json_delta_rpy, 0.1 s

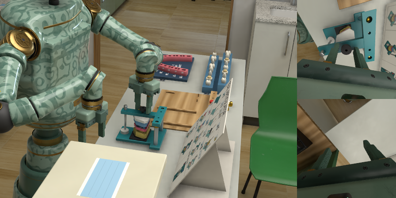R 382 -299 150, 1 0 -100, 13 99 0, 90. L 424 13 134, 0 0 -100, 97 -25 0, 40. Base. Camera 1062 -1510 974, -34 83 -44, 92 40 4

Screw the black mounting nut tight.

{"left": {"rotation": {"roll": 0.0, "pitch": 0.0, "yaw": 6.0}}}
